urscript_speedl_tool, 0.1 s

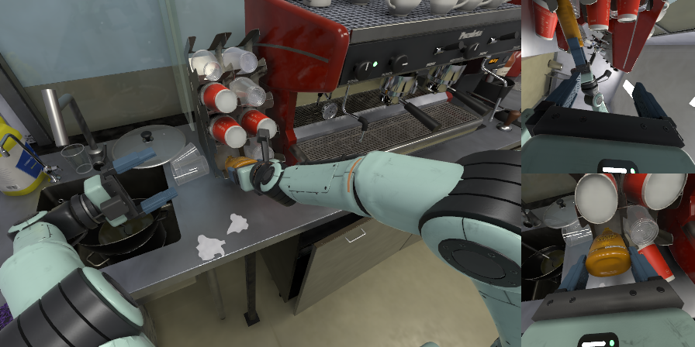R -31 459 492, -34 54 77, 91 0 41, 71. L -200 368 373, 82 -12 56, -22 -97 11, 94. Camera 631, 1 70 72, 100 -1 0

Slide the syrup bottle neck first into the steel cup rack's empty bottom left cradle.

speedl(in_tool([-0.011, -0.002, 0.091, 0.00, 0.00, 0.00]), a=5) # right
rq_move(89) # right
speedl(in_tool([0.000, 0.000, 0.000, 0.00, 0.00, 0.00]), a=5) # left
rq_move(1) # left
